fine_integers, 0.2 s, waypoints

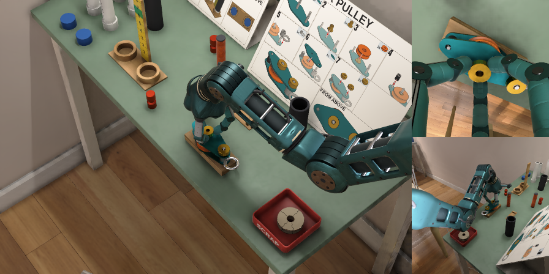R 601 74 71, 0 0 -100, -99 12 0, 21, tips 0 -20 151, 16 9 151, -16 9 150. Base. Camera -105 724 1316, 45 -41 -80, -70 -71 -3
60091,7356,7098,-20839,23463,-46,2144,0,-2003,15091,1616,933,15060,-1590,918,15050,0,0,0

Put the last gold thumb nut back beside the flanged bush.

60091,7356,6498,-20726,23496,-15,690,0,-1319,14814,659,447,14623,-603,325,14549,1,-4,-4
